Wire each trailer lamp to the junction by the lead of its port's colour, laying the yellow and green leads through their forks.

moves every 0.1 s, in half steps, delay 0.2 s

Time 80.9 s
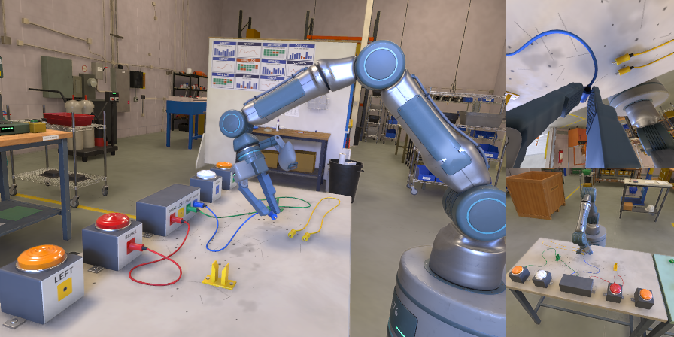C512 R517575457543584467587471539013e571479456

R468500537500540500500
R470498538501540502500
R473498539501538502500
R473498539500538500500
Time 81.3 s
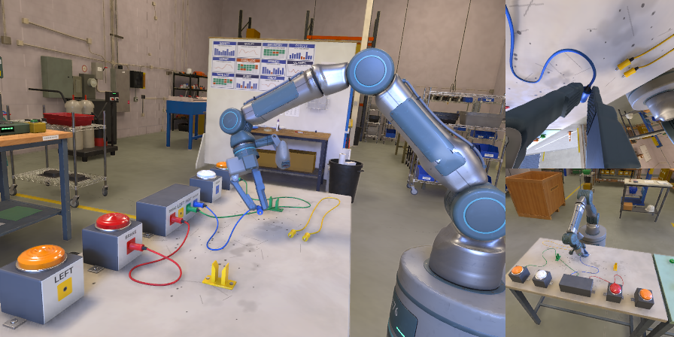C512 R509575465533584456595470513013e570482464

R475498543500540500500
R478498543501540502500
R480496544501538502500
R483496545501538502500
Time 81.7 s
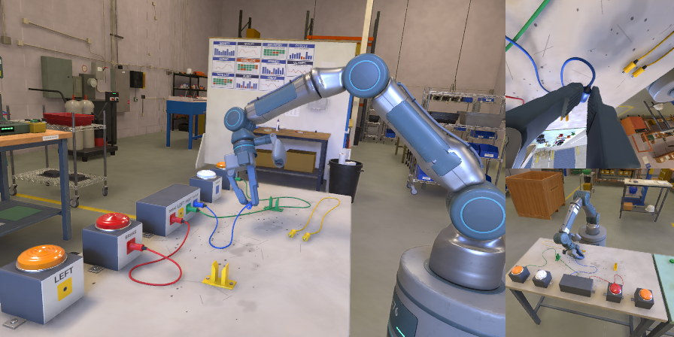C512 R503575473519584448594470486013e570484470

R485498549500540500500
R486498550500540500500
R486498550500538500500
R488498549501538502500
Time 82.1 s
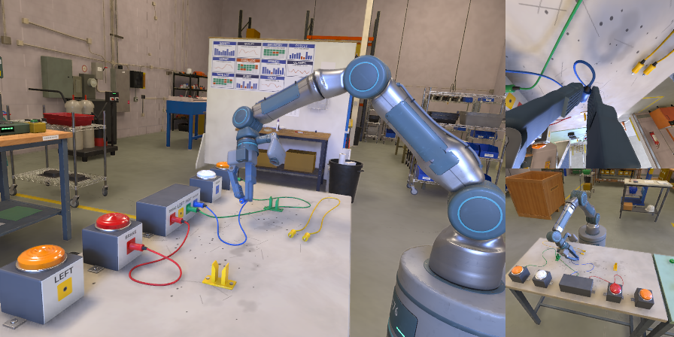C512 R499575484503584445587470460013e573485475

R489498551501540502500
R489496551501540502500
R489496551502540499500
R489498551502538499500
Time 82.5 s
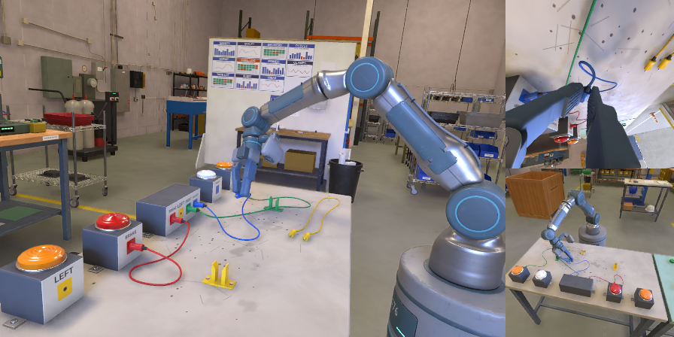C512 R495575495487583446572470437013e576484480

R488498554501538502500
R488498554501540502500
R489498553500540500500
R489498551502540499500
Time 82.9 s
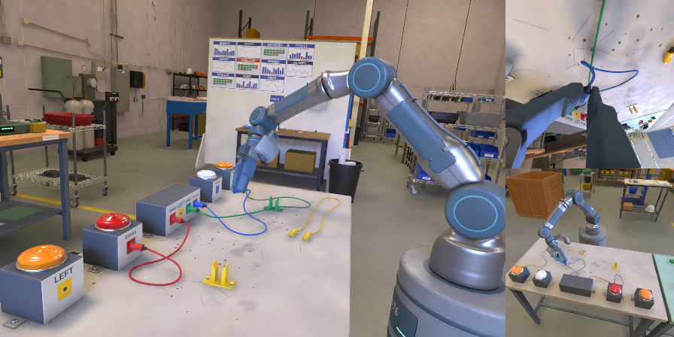C512 R492575506473584452552470420013e579484484

R489500551503538501500
R489500553503538501500
R491504552501540502500
R489510549501540502500
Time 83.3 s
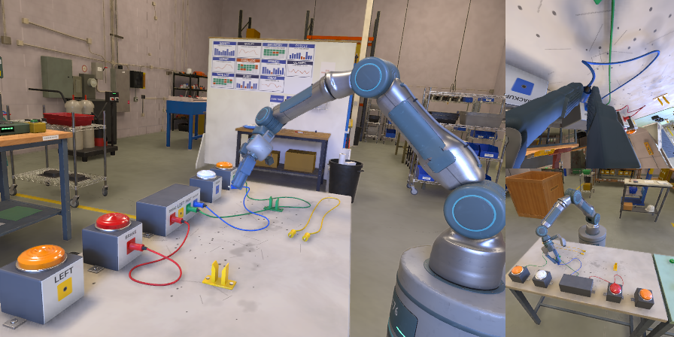C512 R489576517461584462526470408013e581484486

R492518545501540502500
R493524542502538499500
R492534536502534499500
R490542528502530499500
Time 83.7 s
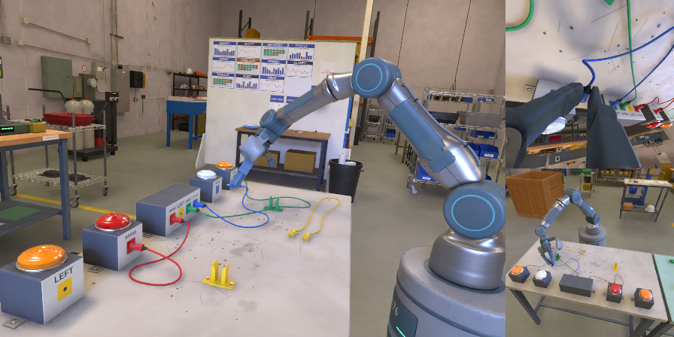C512 R487578528451583474499470404013e583484487

R491540516501518502500
R492528506
R496512502
hold
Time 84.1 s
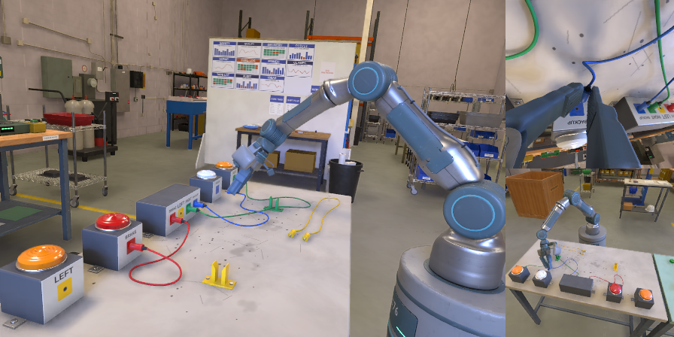C512 R484587535448584485480471407013e581486489

hold
hold
R489490501
R479482502
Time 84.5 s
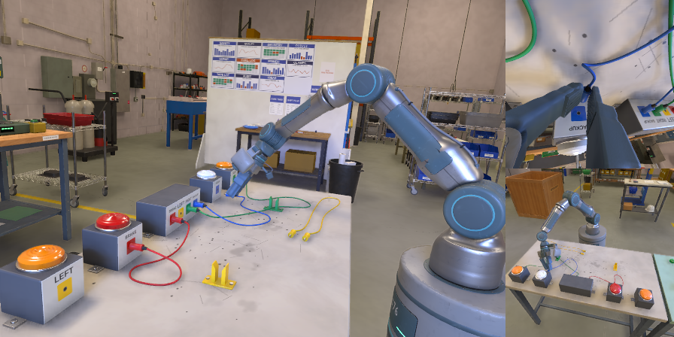C512 R484589535447583485480471407013e580488490

R475482504
R479486502500502500500
R486490503
R489494501
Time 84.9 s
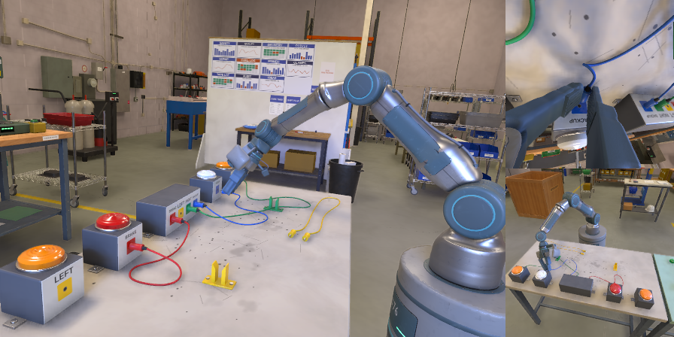C512 R479586536447584485480471407013e578489490

R489496501
R488498502
R482496505
R478496505
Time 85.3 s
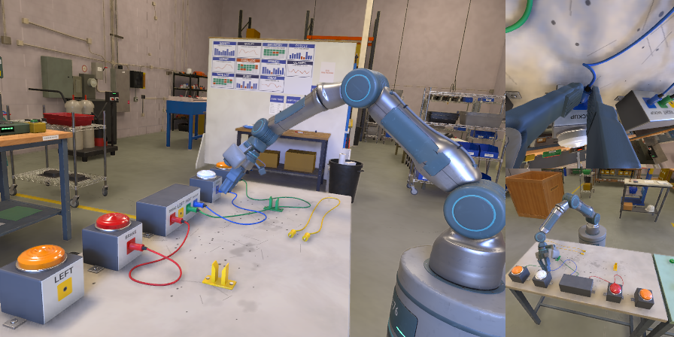C512 R477586537448584485479470407013e577491490

R473498505
R473498505
R473498505
R477498503
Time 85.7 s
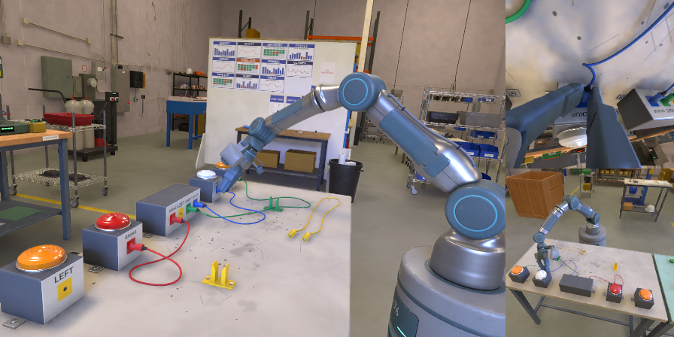C512 R475586538449585485478470407013e575494491

R488498499
R502498495
R503498494
R503498494
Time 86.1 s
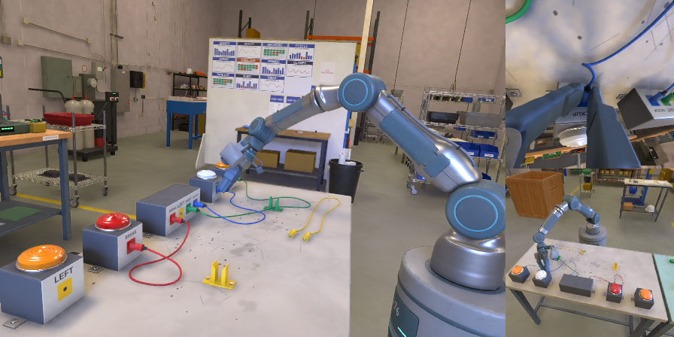C512 R475586538448584485478470407012e575494491

hold
hold
R501498493500498500510
R499496494
hold
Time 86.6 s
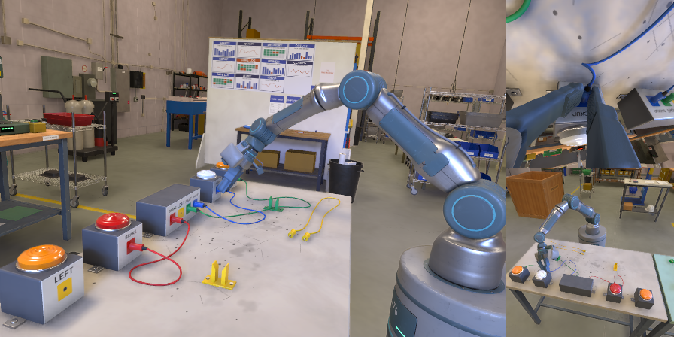C512 R475586538447584486479471407012e576492491

R502496495
R511490492500494500500
R520480487500488500500
R534466475501480502500
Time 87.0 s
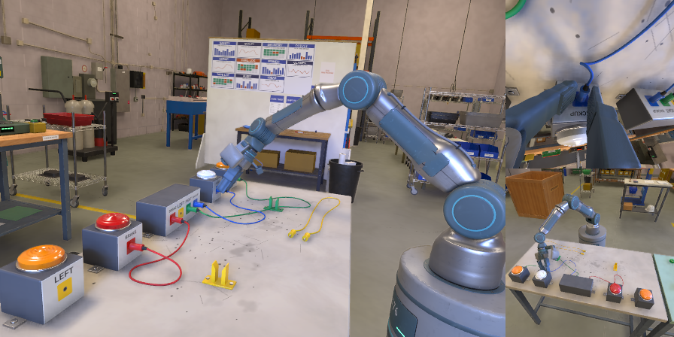C512 R475586537448584485480471407023e575492490

R546458462500472500500
R556458448500466500500
R561466441500462500500
R564474432500460500500
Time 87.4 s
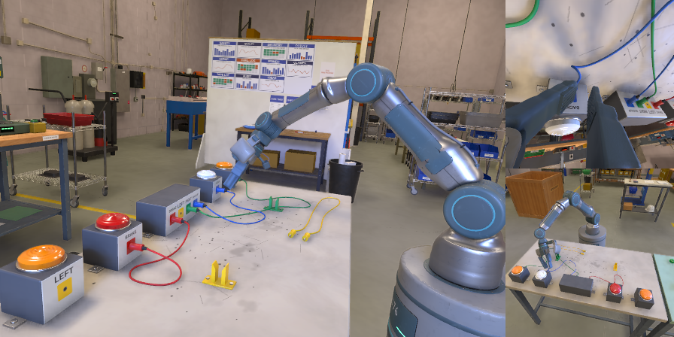C512 R483579531450584477495471404023e580487489

R565484425499460498500
R565492421499460498500
R564496419499460498500
R564496419499458498500
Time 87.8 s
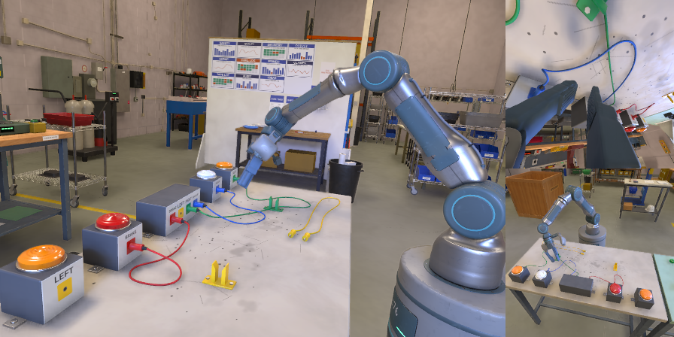C512 R496575517458584465522472407023e586479484

R565496418499458498500
R566498420499460498500
R566498420499460498500
R565498421499458498500
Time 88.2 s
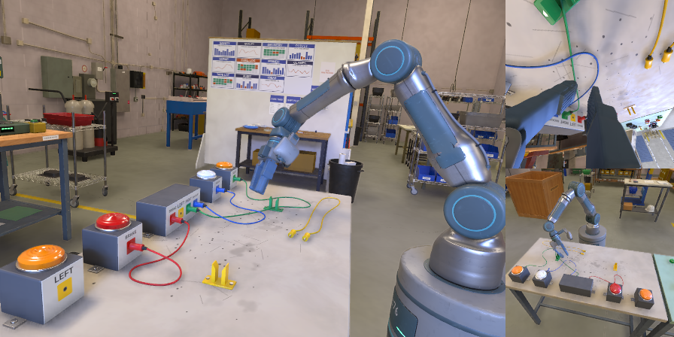C512 R509575501470584455548472417023e591474478

R565500421499458498500
R564508423499460498500
R559516428499460498500
R553524438499462498500
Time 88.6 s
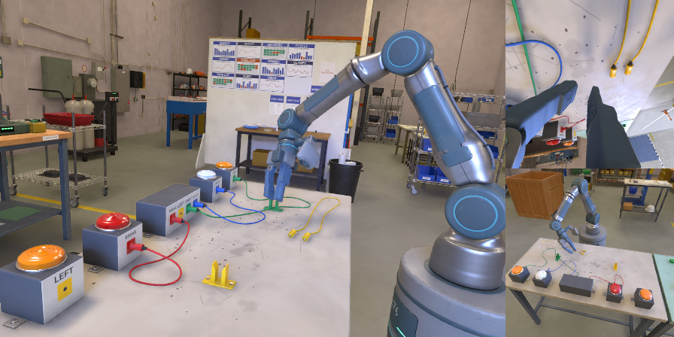C512 R522575485485584448569472434023e594469472

R545528447499468498500
R531524464499478498500
R520518478500486500500
R511510490500492500500
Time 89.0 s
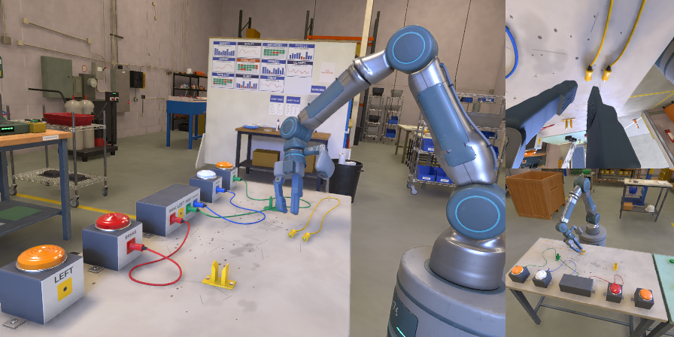C512 R532581473499584446583471453023e595467467

hold
hold
hold
R504508498500498500500
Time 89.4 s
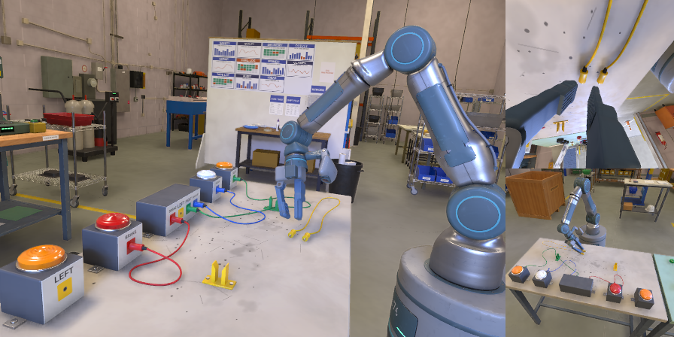C512 R534583472501584446585471457023e594467467

R504520498500496500500
R503532496500494500500
R503536496500494500496
R502532499
R500524500
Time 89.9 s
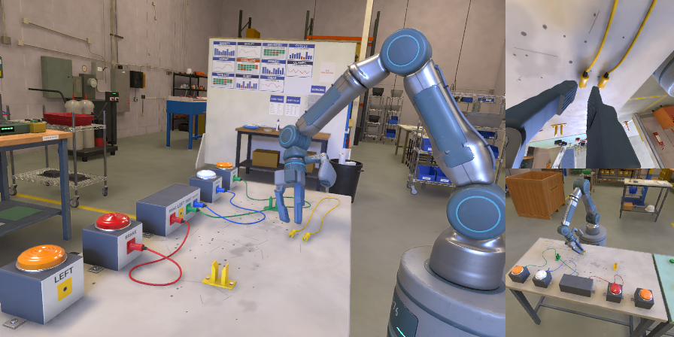C512 R534587472503584445587471459023e591469469

R500518500
R501514497
hold
hold
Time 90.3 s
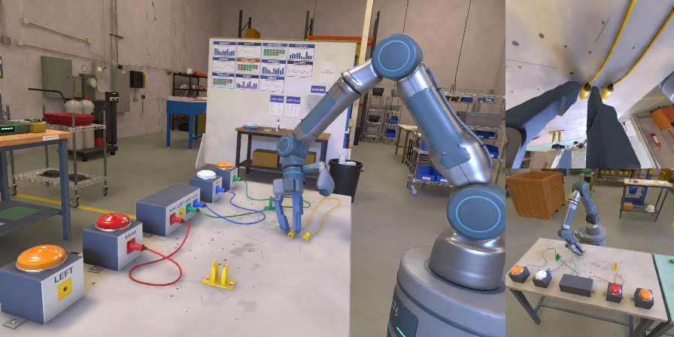C512 R534593472504584445587470461019e588472471

R504504498502498499483
hold
R504502498499500498500
hold
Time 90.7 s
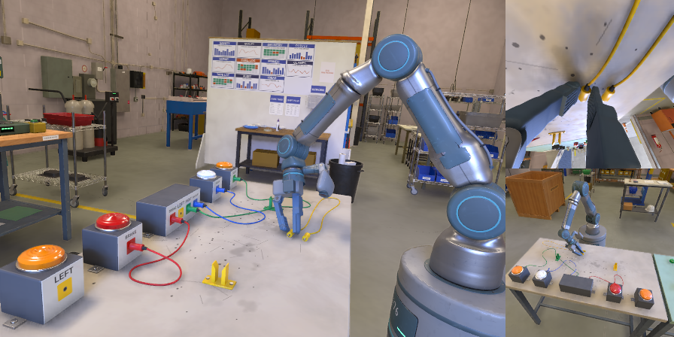C512 R534594472503584446588471461017e588472471

hold
hold
R499488494500506500500
R495474491500512500500
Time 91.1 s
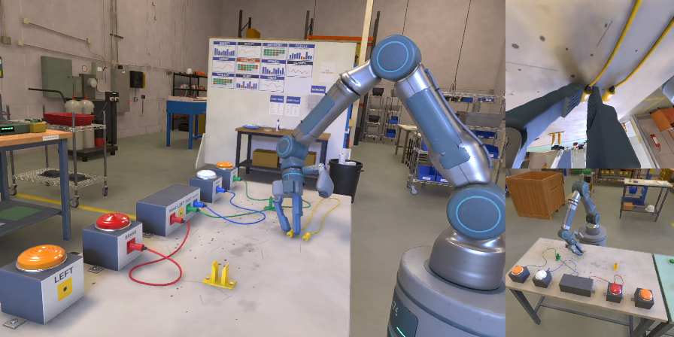C512 R534594472504584446587471461012e587472471

R489452488501520502500
R483438484501528502500
R474432476500534500500
R464438467500536500500
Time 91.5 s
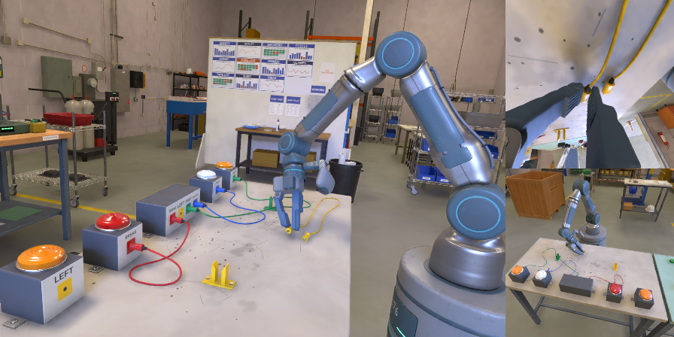C512 R533589471500584446584471454012e591469469

R454452459500538500500
R445466452498540501500
R438480451498540501500
R433492454499540503500
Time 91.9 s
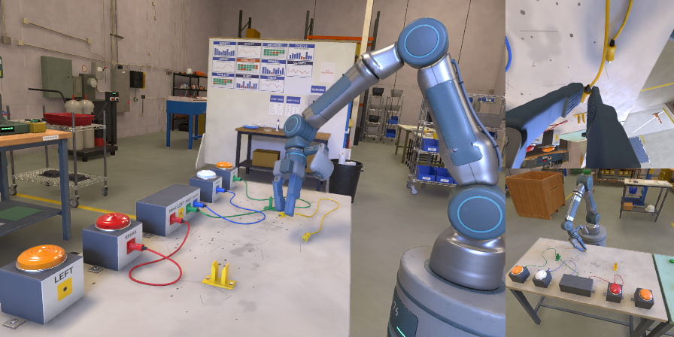C512 R525577464486584448569471434012e599464461

R426498467499540503500
R421498483499540503500
R418498503501540502500
R417498514501540502500
